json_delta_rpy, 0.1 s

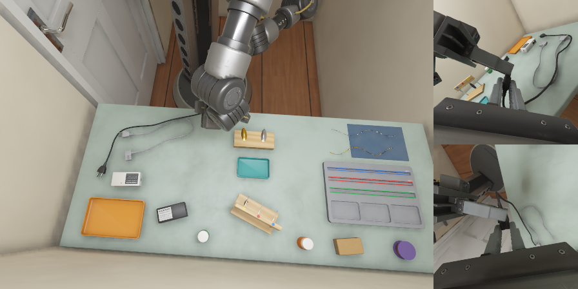R 410 -383 137, -58 8 -81, 60 -62 -50, 19. L 417 -356 118, 37 -90 -24, -67 -8 -74, 15. Camera 692 -581 753, -25 23 -94, 66 75 1

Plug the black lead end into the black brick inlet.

{"right": {"grip": 0.00}, "left": {"grip": 0.00}}
